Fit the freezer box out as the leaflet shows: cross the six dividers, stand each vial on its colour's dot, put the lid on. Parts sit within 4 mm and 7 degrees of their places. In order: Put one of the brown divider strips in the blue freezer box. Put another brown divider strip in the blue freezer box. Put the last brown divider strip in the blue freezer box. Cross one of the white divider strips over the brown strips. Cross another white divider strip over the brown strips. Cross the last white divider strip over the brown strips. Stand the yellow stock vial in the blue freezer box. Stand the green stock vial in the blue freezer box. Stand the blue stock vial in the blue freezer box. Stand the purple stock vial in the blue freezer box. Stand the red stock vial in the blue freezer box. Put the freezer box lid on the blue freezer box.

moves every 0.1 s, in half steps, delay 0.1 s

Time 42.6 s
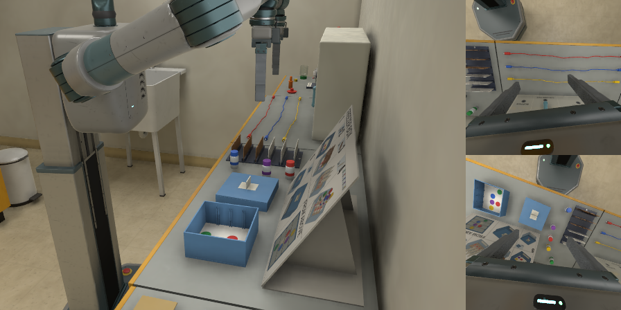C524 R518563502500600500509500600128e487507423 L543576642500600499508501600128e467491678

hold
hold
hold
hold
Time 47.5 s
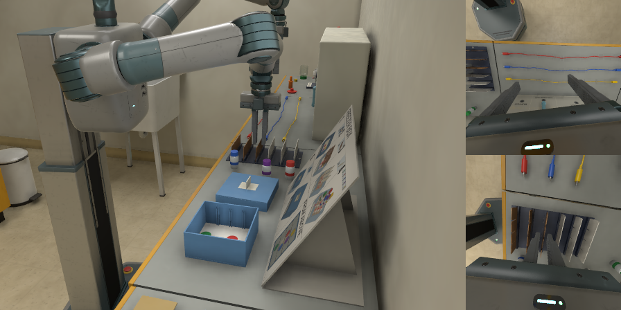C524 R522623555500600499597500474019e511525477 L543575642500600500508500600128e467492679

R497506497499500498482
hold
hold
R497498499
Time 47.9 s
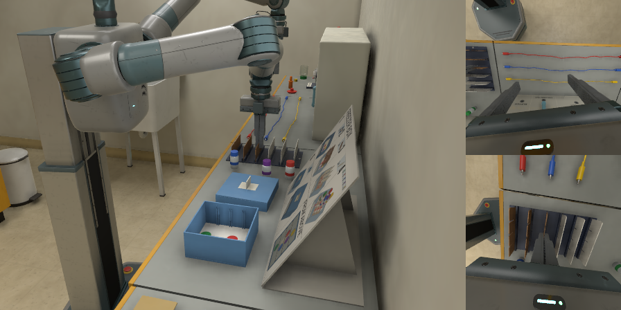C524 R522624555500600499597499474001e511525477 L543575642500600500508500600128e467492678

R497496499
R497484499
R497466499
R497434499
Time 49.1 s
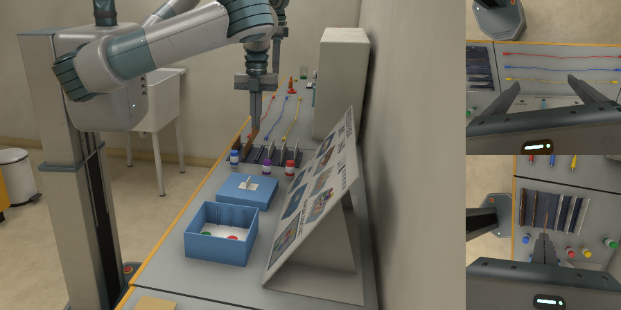C524 R516601535501600500597499474001e503509454 L543575642500600500508500600128e467492678

R446498335e436502342
R446500335e424502346
R446500335
R444500335
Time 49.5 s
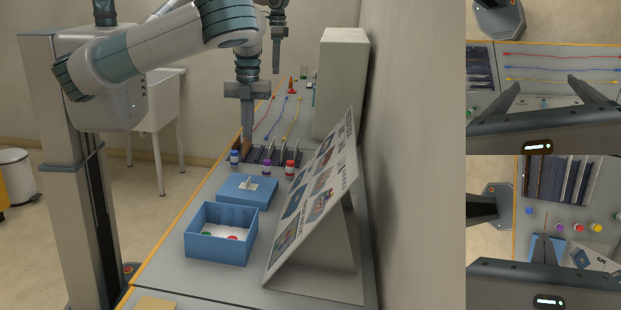C524 R508601509501600500597499474001e492509429 L543575642500600500508500600128e467492679

R444500335
R446500335e376528353
R446500335e363534360
R446500335e351540368
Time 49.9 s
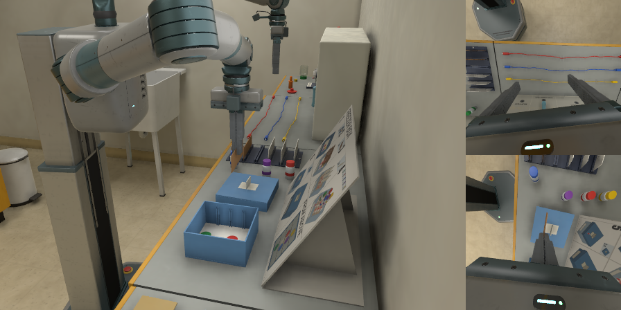C524 R500601482501600500597499474001e473513404 L543575642500600500508500600128e467492679

R444500335e343550380
R446500337e334558389
R446502337e331568405
R448506342e334574421
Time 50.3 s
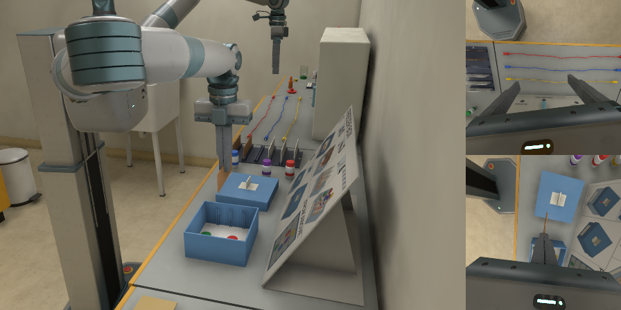C524 R492601456501600500597499474001e446522385 L543575642500600500508500600128e467492679

R451512354e347574440
R461522382e379566458
R471530413e417550476
R484528448498500501500
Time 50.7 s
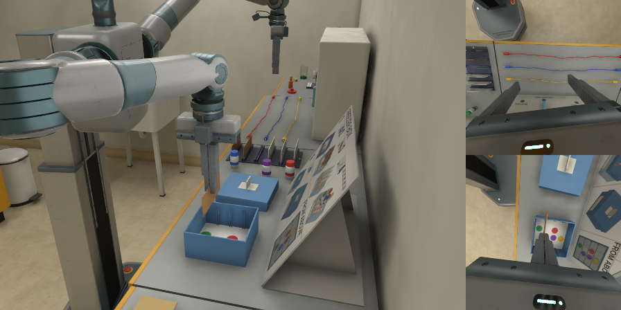C524 R485604436501600500597499474001e424533376 L542575642500600500508500600128e467492679

R493522475
R497512491
hold
hold
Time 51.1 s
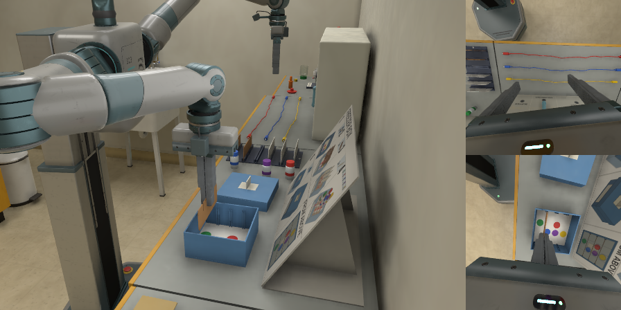C524 R485607433501600500597499474001e421536376 L543575642500600500508500600128e467492678

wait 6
R499498503
hold
hold
hold
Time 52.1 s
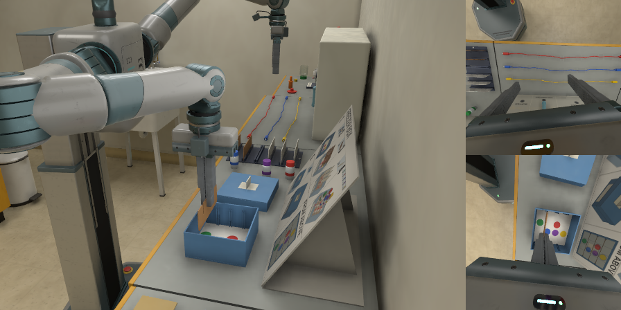C524 R485607433501600500597499474001e422536376 L543575642500600500508500600128e467492678

hold
R499506503
R501514504501500502500
R501526504
R501534502
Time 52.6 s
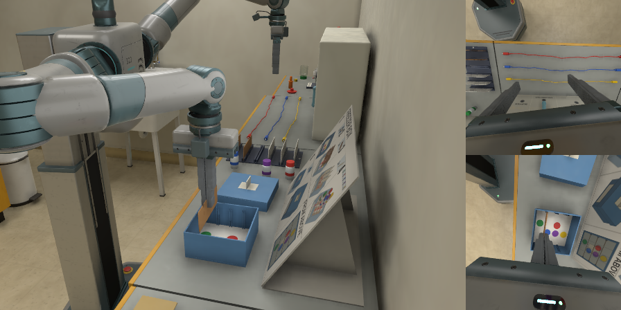C524 R485609433500600500597500474001e423536376 L543575642500600500508500600128e467492678

R498544501
R498552501
R497560499
R498562501
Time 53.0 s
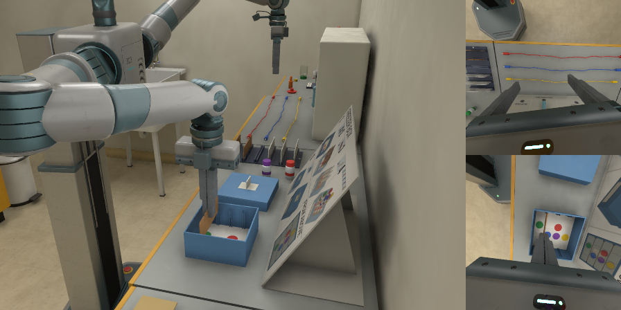C524 R485617433499600500597500474001e424538376 L543575642500600500508500600128e467492678

R497552499
R498534501
R498518501
hold
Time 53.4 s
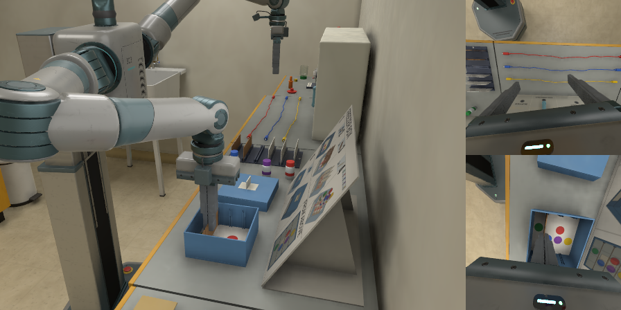C524 R485624433500600500597500474001e425539376 L543575642500600500508500600128e467492678

hold
hold
hold
R498502501502500499517
hold
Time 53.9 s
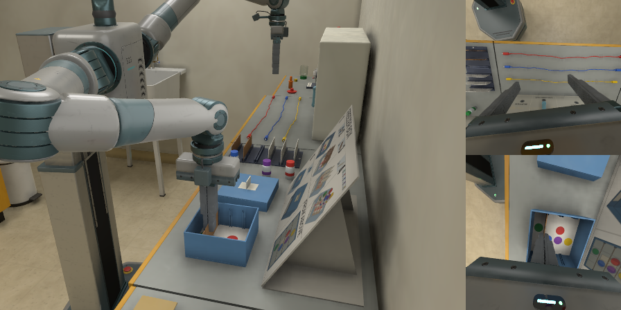C524 R485624433500600500597500474002e425539376 L543575642500600500508500600128e467492678

hold
hold
R498490501
R498476501498500501500
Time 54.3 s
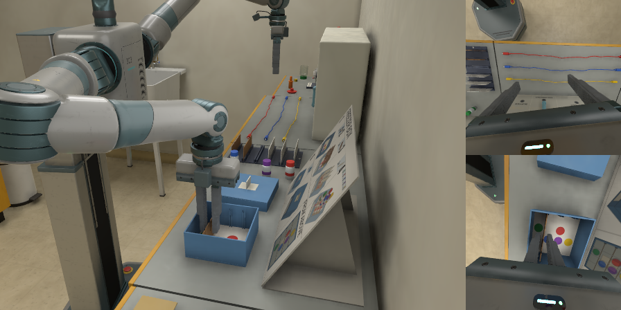C524 R485625433500600500597500474018e425540376 L543575642500600500508500600128e467492678

R499454503
R499432503
R502424516
R506430536
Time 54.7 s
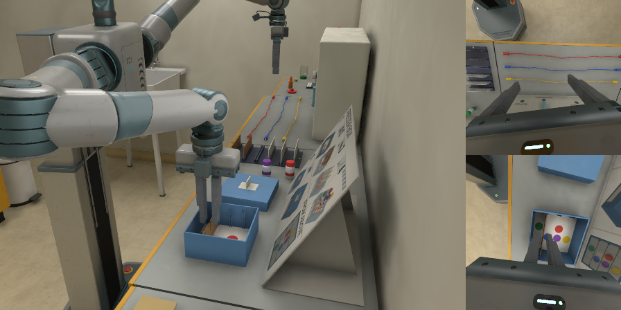C524 R486616434500600500597500474018e424538376 L543575642500600500508500600128e467492678

R513448572e572454519
R523466606e615438536
R529480636
R533490654
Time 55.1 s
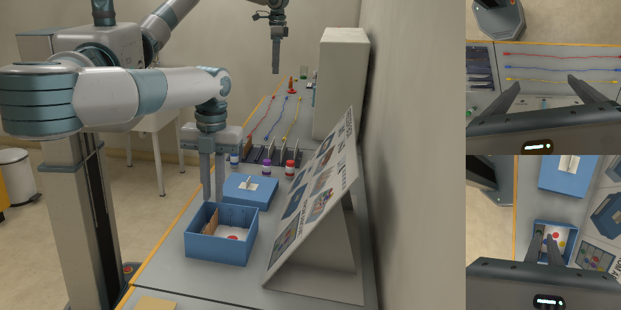C524 R489609448500600499597500474018e439529381 L543575642500600500508500600128e467492678

R534494662
R533498664502500499500e673450604
R531498665e665456620
R531500665e656462629
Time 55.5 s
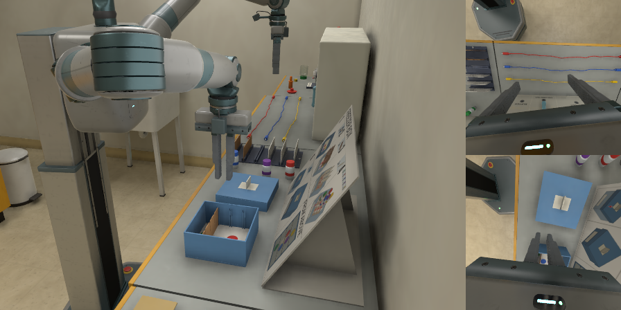C524 R494609473499600499597500474018e467520397 L543575642500600500508500600128e467492678

R533500664e645472640
R535500664e632480646
R535500664e619486651
R535498664e605492654
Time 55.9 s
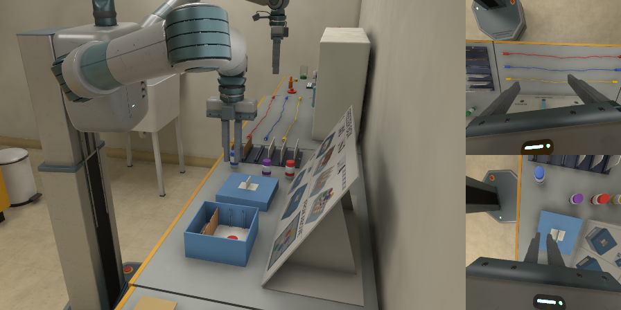C524 R500609499499600499597500474018e489516420 L543575642500600500508500600128e467492679

R535498664e593498654
R535498664e580502654
R534498662e568504656
R534498662e557508656
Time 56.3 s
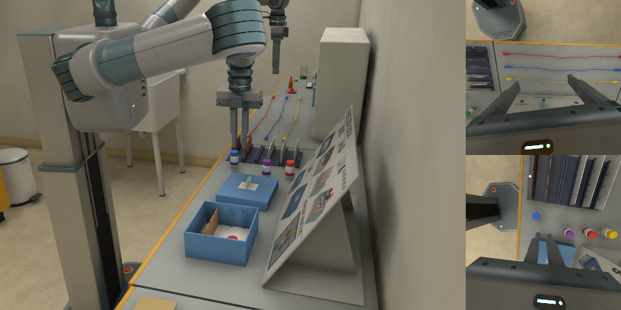C524 R505609526499600499597501474018e502515446 L543575642500600500508500600128e467492679

R532502656501500497500e546512655
R529510649e537520646
R526518627e528526626
R519526595e520530593
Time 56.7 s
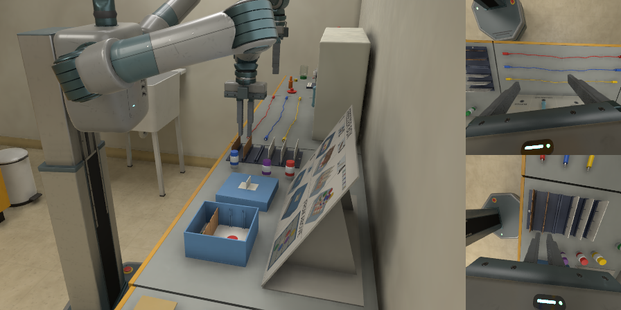C524 R510610550499600498597500474018e509517470 L543575643500600500508500600128e467492678

R513528561
R506524530
R503516509
hold
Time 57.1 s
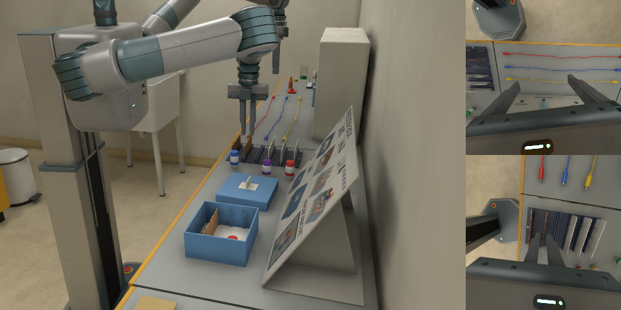C524 R512614558500600499597500474018e510521478 L543575642500600500508500600128e467491678

hold
R497500499
hold
hold
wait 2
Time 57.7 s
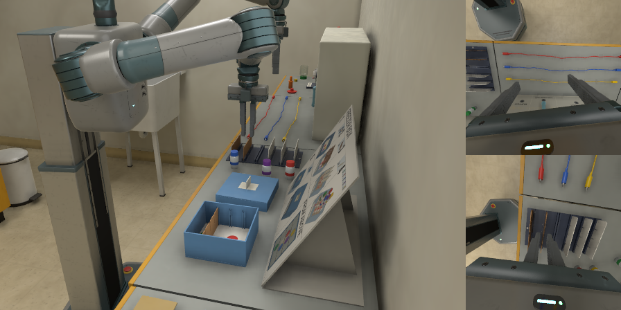C524 R512615558500600499597500474018e510521478 L543575642500600500508500600128e467491679

hold
R496498495
hold
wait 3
R499510498
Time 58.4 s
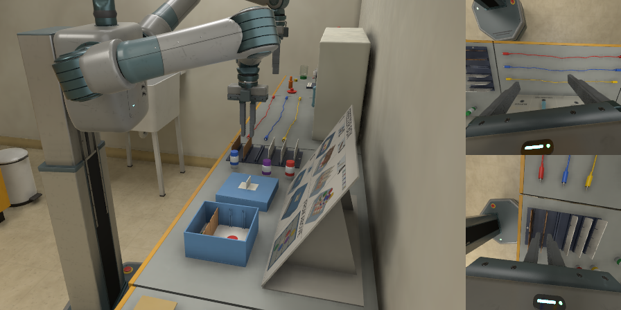C524 R512615558500600499597500474018e510521477 L543575642500600500508500600128e467491679

R499524498
R499542498
R499550498
R497542499502500499500
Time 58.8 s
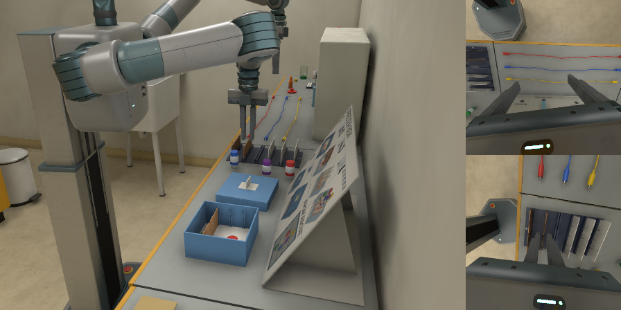C524 R512620558500600499597500474018e511524478 L543575642500600500508500600128e467491679

R497528499
R497514497
R499504496500500500482
hold
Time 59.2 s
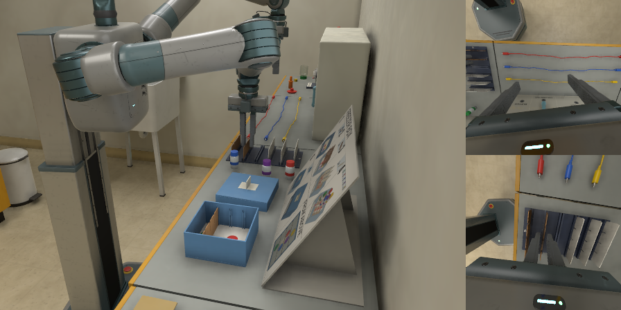C524 R512624558500600500597500474006e512527478 L543575642500600500508500600128e467491679

hold
hold
R497496499
R497486499
R497468499
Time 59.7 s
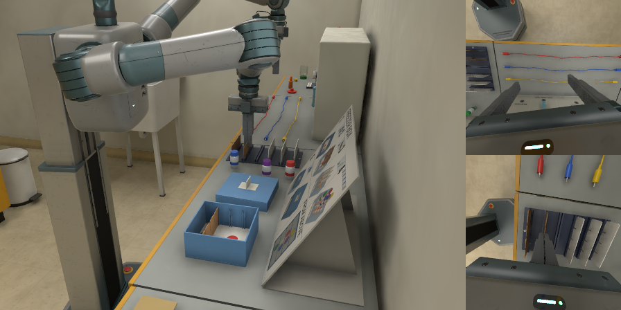C524 R512624558500600500597500474001e512527478 L543575642500600500508500600128e467491679

R497436499
R496408495
R494396483e483436476
R491402463e480438461
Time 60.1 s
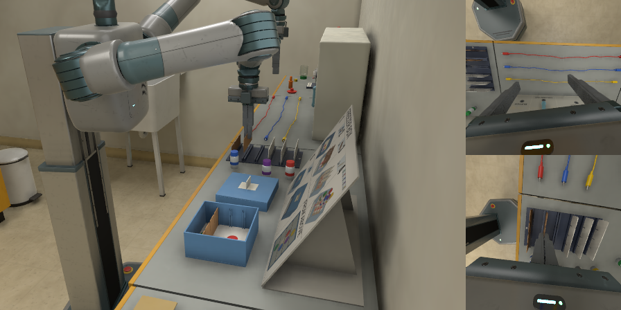C524 R512612557500600500597500474001e510520476 L543575642500600500508500600128e467491679

R484424425e476450421
R480446388e471464389
R475468356e465478360
R472484338e456490346
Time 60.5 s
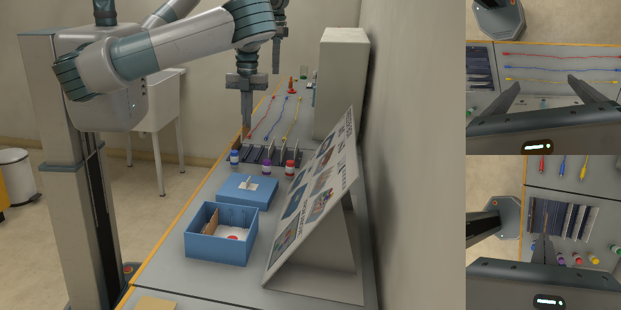C524 R510602543500600500597500474001e506512461 L543575642500600500508500600128e467492678

R470494330e446498341
R470498330
R470500330
R470500330
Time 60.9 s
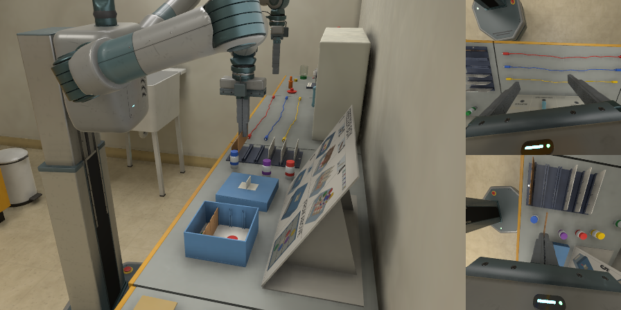C524 R506601516500600500597500474001e496512434 L543575642500600500508500600128e467492679

R469500329e398518343
R469500329e387524349
R469498329e375526356
R470498330e365532365
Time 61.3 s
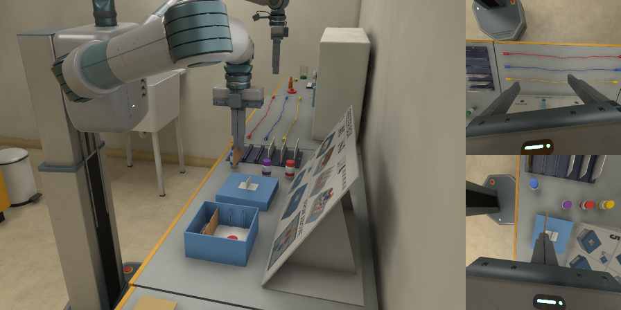C524 R502601489500600500597500474001e479516409 L543575642500600500508500600128e467492679

R470498330e356540375
R470500330e349546386
R470500330e345552398
R470500330e347554414
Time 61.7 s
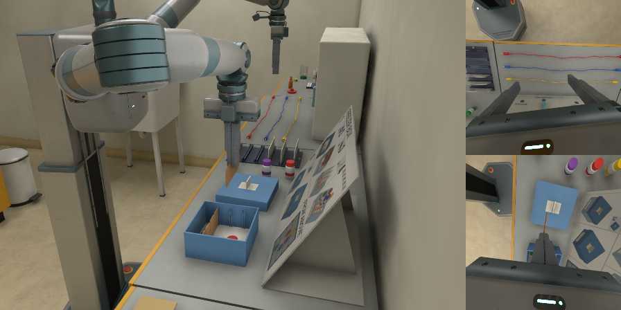C524 R498601462500600501597500474001e455523389 L543575642500600500508500600128e467492679

R472506336e355556431
R474514348e371554448
R478522378
R486528412
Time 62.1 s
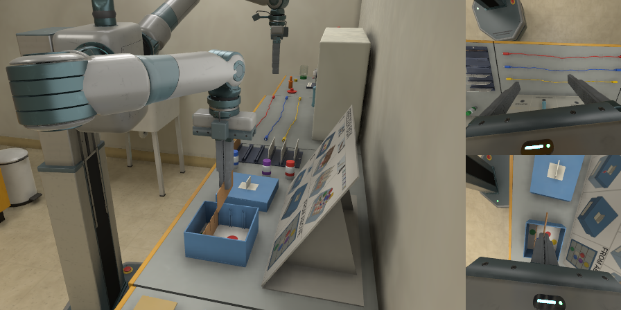C524 R494603436500600501597500474001e432532378 L543575642500600500508500600128e467492679

R490528448498500501500
R497522473
hold
hold
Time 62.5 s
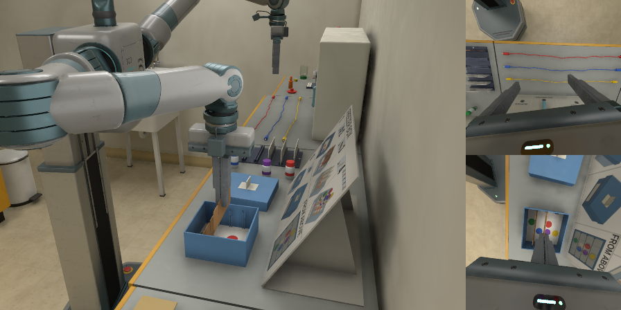C524 R493607431500600500597500474001e427535377 L543575642500600500508500600128e467492678

R498500501
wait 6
R499498503
hold
hold
hold
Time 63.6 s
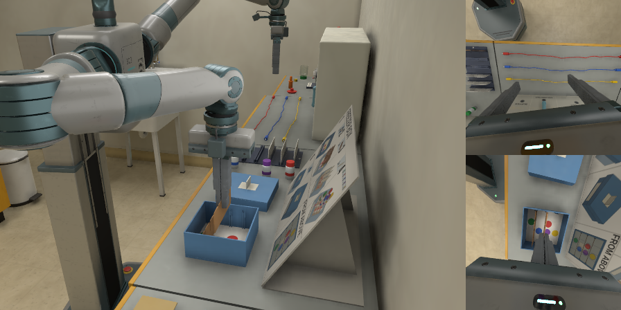C524 R493607431500600500597500474001e428535377 L543575642500600500508500600128e467492678

hold
R498506501
R498514501
R497526499
R497536499
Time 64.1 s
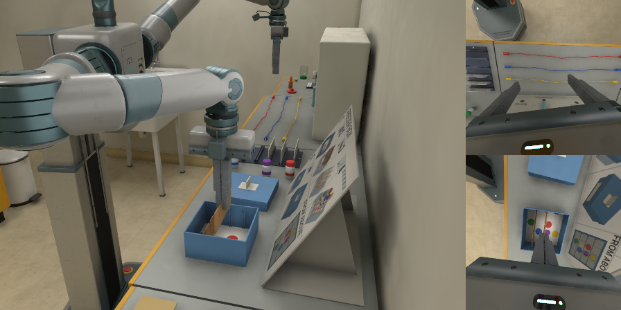C524 R493610431500600500597500474001e428536377 L543575642500600500508500600128e467492678

R496544501
R496552501
R496560501
R498562501
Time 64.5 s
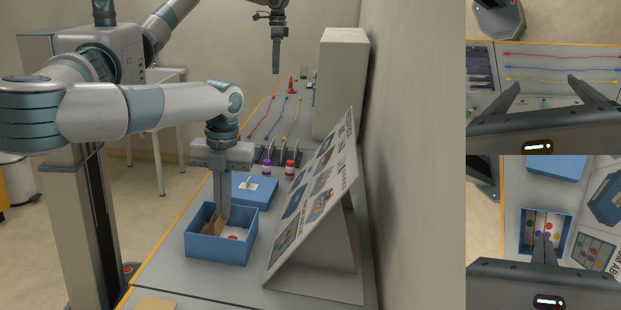C524 R493617431500600500597500474001e429538377 L543575642500600500508500600128e467492678

R498550501
R500534500
R498518501
hold
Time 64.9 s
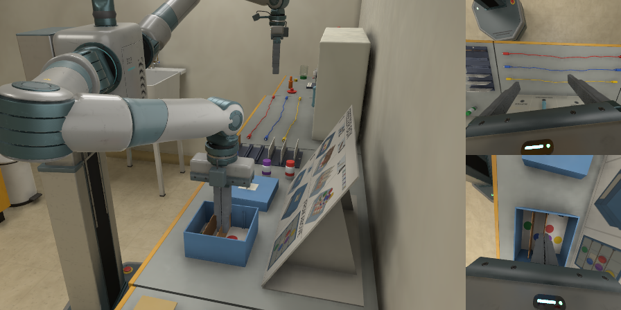C524 R493624431500600500597500474001e430540377 L543575642500600500508500600128e467492678

hold
hold
hold
R498502501500500500517
hold
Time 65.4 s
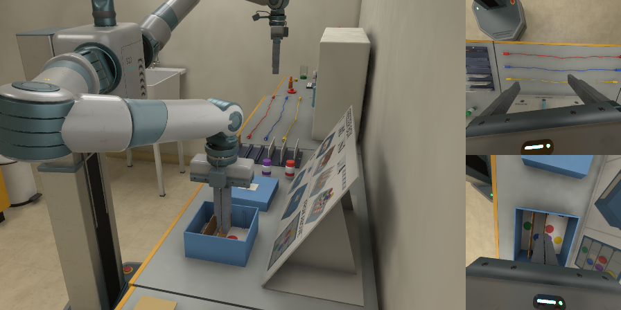C524 R493624431500600500597500474001e430540377 L543575642500600500508500600128e467492678

hold
hold
R496490501
R496474501e503486503
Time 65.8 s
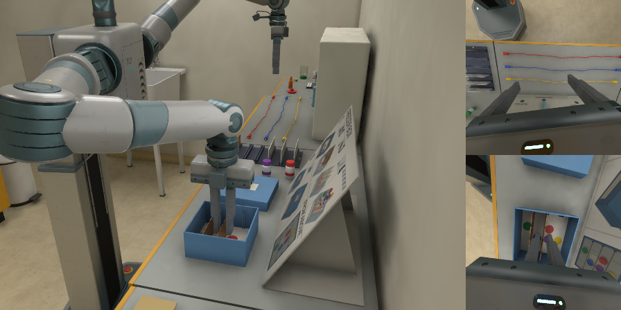C524 R493624431500600500597500474018e430540377 L543575642500600500508500600128e467492678

R496454501
R499432503
R500424517
R501430540
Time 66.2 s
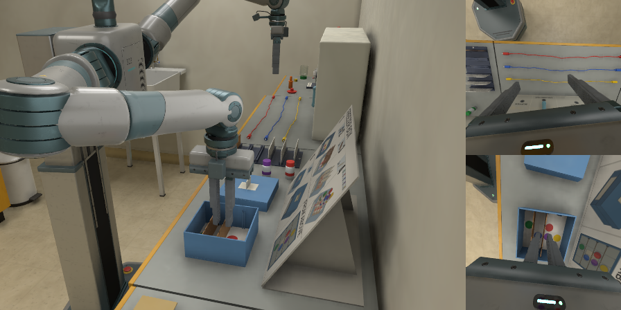C524 R493616432500600500597500474018e429537377 L543575642500600500508500600128e467492678

R504448577
R508466614e601452534
R510482643e632448551
R511490662e650444566
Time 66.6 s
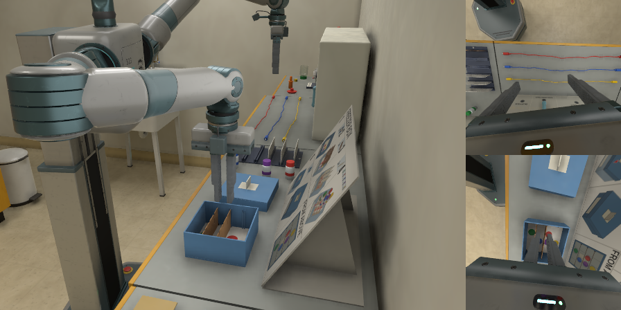C524 R494609447500600500597500474018e441530381 L543575642500600500508500600128e467492678

R511496668e661452583
R509498671e662458598
R509498669e659464613
R509500669e653468626
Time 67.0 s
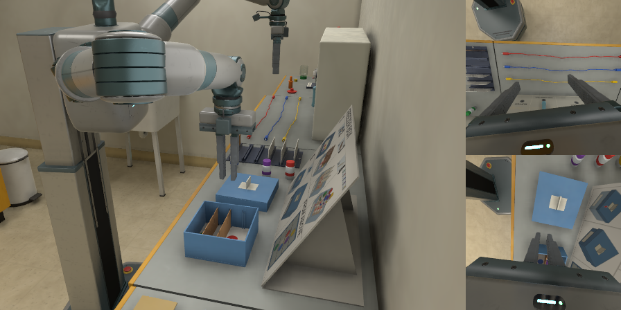C524 R496609473500600499597500474018e467523396 L543575642500600500508500600128e467492678

R511498670e644470638
R511500670
R511498670
R509500669e609490659
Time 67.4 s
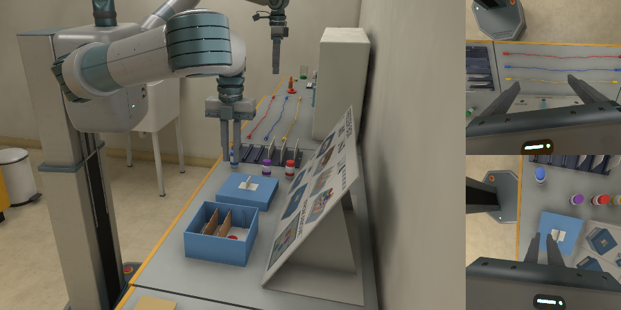C524 R498609500500600499597500474018e489518420 L543575642500600500508500600128e467492678

R511498668e595494661
R511498668e582494666
R511498668e569500666
R510500666e556502665
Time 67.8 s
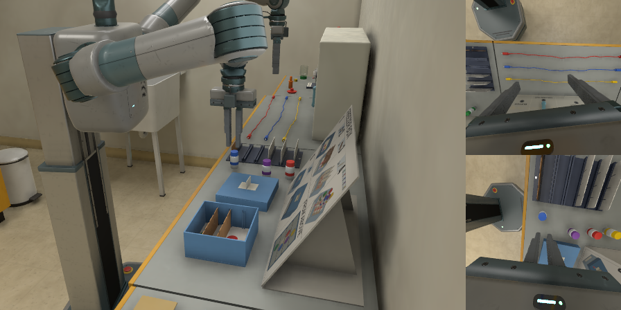C524 R500609527500600499597500474018e503517447 L543575642500600500508500600128e467492679

R509504662
R508510654
R506518631
R506526600
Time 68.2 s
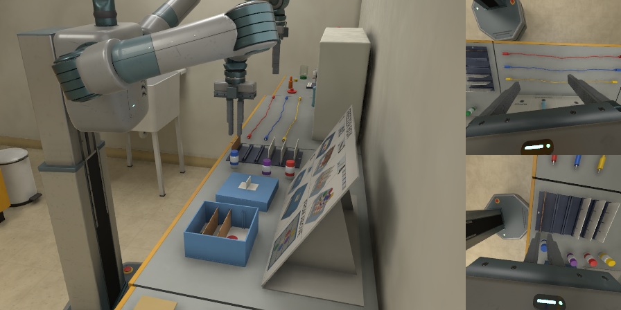C524 R501610552499600499597500474018e509518472 L543575643500600500508500600128e467492678

R504528564
R503524533
R500516513
hold
